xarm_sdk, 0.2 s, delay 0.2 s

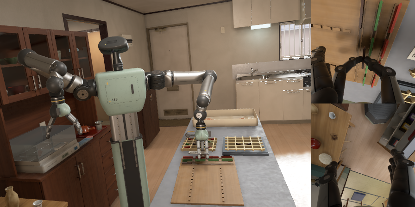R 445 -327 356, 0 0 -100, 0 100 0, 126, tips 0 -75 145, 23 74 147, 0 74 147, -23 74 147. L 364 400 71, 11 -4 -99, -92 37 -11, 0, tips 0 10 144, 23 -91 138, 0 -7 146, -23 -91 139. Base. Camera 1659 -128 687, -96 20 -20, 23 97 -11
right.set_servo_cartesian([445.0, -327.3, 356.2, 179.9, -0.1, -180.0])
right.set_gripper_position(850)
right.move_thumb(0.0, -75.3, 145.1)
right.move_index(23.0, 73.6, 146.7)
right.move_middle(0.0, 73.6, 146.7)
right.move_ring(-23.0, 73.6, 146.7)
left.set_servo_cartesian([364.2, 399.8, 70.9, -173.5, 0.0, -112.0])
left.set_gripper_position(0)
left.move_thumb(0.0, 10.3, 143.6)
left.move_index(23.0, -91.1, 137.6)
left.move_middle(0.0, -7.0, 145.7)
left.move_ring(-23.0, -90.8, 138.6)
base.move(0.0, 0.0, 0.0)

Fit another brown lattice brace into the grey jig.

right.set_servo_cartesian([444.2, -326.4, 356.7, 179.9, 0.0, -180.0])
left.set_servo_cartesian([317.8, 499.4, 74.8, -173.4, -0.1, -100.7])
left.move_thumb(0.0, -7.9, 133.9)
left.move_index(23.0, -81.4, 142.7)
left.move_middle(0.0, 20.8, 128.6)
left.move_ring(-23.0, -84.8, 141.6)
